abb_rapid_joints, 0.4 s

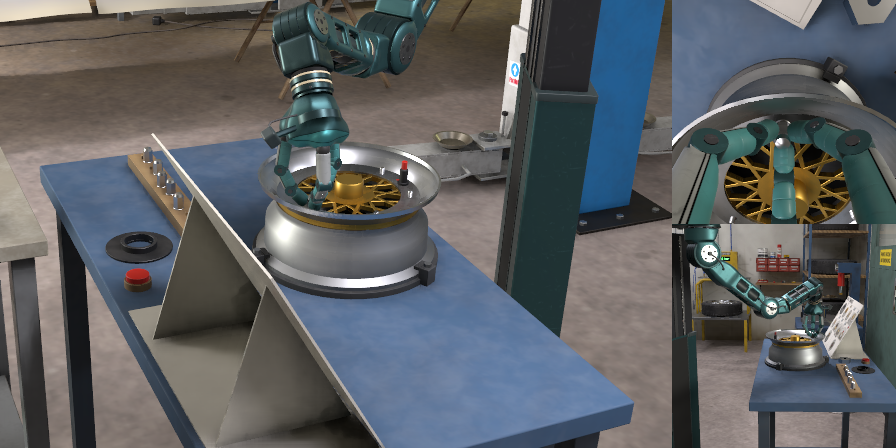R joints -60 45 70 30 -88 135, 311 512 130, 0 -1 -100, 37 -93 1, 10, tips 0 -14 152, 11 6 151, -12 7 152. Torso joints 745. Base. Camera 265 2001 813, 1 -90 -44, -100 -3 4
MoveAbsJ [-60.0,44.8,70.2,30.2,-88.4,135.0], vmax, fine, tool0;
g_MoveTo 10.2;
Set_thumb [0.0,-14.1,152.4];
Set_index [10.7,6.2,151.5];
Set_middle [-11.9,6.8,151.8];
Set_torso [745.2];
Set_base [0.0,0.0,0.0];

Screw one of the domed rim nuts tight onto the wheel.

MoveAbsJ [-63.0,41.3,79.0,13.9,-82.5,161.1], vmax, fine, tool0;
g_MoveTo 11.0;
Set_thumb [0.0,-15.1,151.5];
Set_index [11.7,7.2,150.9];
Set_middle [-13.0,6.9,151.2];
